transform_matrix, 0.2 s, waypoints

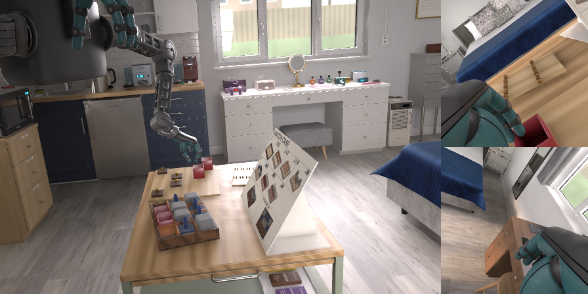R 598 -448 606, 0 0 -100, 100 0 0, 96, tips 15 -12 123, 21 106 124, 4 106 125, -13 107 122. L 232 425 89, 10 4 -99, -86 -50 -11, 13, tips 15 -33 124, 24 -61 126, 7 -61 126, -10 -40 66. Base. Camera 1032 -936 590, -42 87 -28, 91 41 -7
right matrix: -0.002 1.000 -0.001 0.598 1.000 0.002 0.002 -0.448 0.002 -0.001 -1.000 0.606; gripper: 0.096; thumb: 0.015 -0.012 0.123; index: 0.021 0.106 0.124; middle: 0.004 0.106 0.125; ring: -0.013 0.107 0.122
left matrix: 0.501 -0.860 0.098 0.232 -0.866 -0.499 0.041 0.425 0.013 -0.105 -0.994 0.089; gripper: 0.013; thumb: 0.015 -0.033 0.124; index: 0.024 -0.061 0.126; middle: 0.007 -0.061 0.126; ring: -0.010 -0.040 0.066
base: 0.000 0.000 0.000

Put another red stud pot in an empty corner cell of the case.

right matrix: 0.000 1.000 0.000 0.598 1.000 0.000 0.000 -0.448 0.000 0.000 -1.000 0.606
left matrix: 0.493 -0.865 0.097 0.236 -0.870 -0.491 0.041 0.419 0.012 -0.105 -0.994 0.082; gripper: 0.014; thumb: 0.015 -0.032 0.124; index: 0.024 -0.062 0.126; middle: 0.007 -0.061 0.125
base: 0.000 0.000 -0.001
